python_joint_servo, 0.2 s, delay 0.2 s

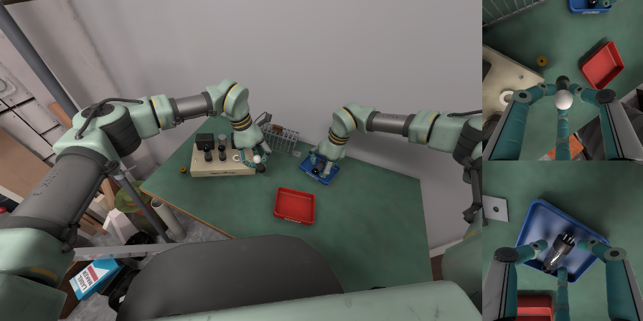R joints 85 52 -110 84 -112 78 -29, 513 -373 26, 0 0 -100, -78 -63 0, 54, tips 0 -35 147, 30 17 147, -30 17 147. L joints 84 5 -91 75 -105 85 -77, 497 -105 122, -13 -33 -93, -46 -81 36, 22, tips 0 20 147, 16 -9 146, -17 -10 147. Torso joints 437. Base. Head -6 50. Camera 95 -3 608, 64 -7 -77, -11 -99 0
right.servo_j([1.490, 0.915, -1.917, 1.472, -1.962, 1.364, -0.499])
right.gripper.move(0.054)
right.move_thumb(0.000, -0.035, 0.147)
right.move_index(0.030, 0.017, 0.147)
right.move_middle(-0.030, 0.017, 0.147)
left.servo_j([1.464, 0.089, -1.594, 1.300, -1.837, 1.477, -1.341])
left.gripper.move(0.022)
left.move_thumb(0.000, 0.020, 0.147)
left.move_index(0.016, -0.009, 0.146)
left.move_middle(-0.017, -0.010, 0.147)
torso.move(0.437)
base.move(0.000, 0.000, 0.000)
head.move(-0.108, 0.874)

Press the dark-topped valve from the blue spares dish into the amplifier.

right.servo_j([1.475, 0.909, -1.914, 1.450, -1.956, 1.349, -0.509])
right.gripper.move(0.038)
right.move_thumb(0.000, -0.026, 0.147)
right.move_index(0.022, 0.012, 0.147)
right.move_middle(-0.024, 0.014, 0.147)
left.servo_j([1.206, 0.127, -1.421, 1.458, -1.810, 1.259, -1.174])
left.gripper.move(0.007)
left.move_thumb(0.000, 0.009, 0.143)
left.move_index(0.005, -0.003, 0.140)
left.move_middle(-0.004, -0.001, 0.140)
